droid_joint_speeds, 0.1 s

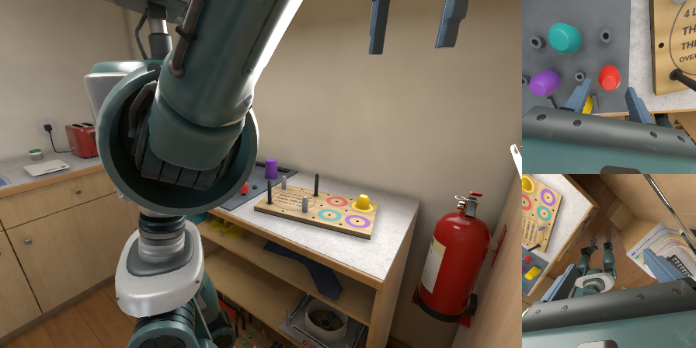R joints 157 39 -121 94 -40 105 -133, 360 -209 1374, 0 0 -100, 0 -100 0, 110. L joints 23 105 -59 123 83 -53 42, 258 448 934, 0 -1 -100, 30 -96 1, 58. Torso joints 488. Base. Camera 53 -533 1341, 26 89 -37, 96 -29 -2

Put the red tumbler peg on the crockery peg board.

[0.00, -0.01, 0.00, -0.01, 0.00, 0.00, 0.00, 0.00, -0.02, -0.07, -0.02, -0.07, -0.04, 0.02, -0.01, 0.47, -0.001, 0.000, 0.000, 0.00]
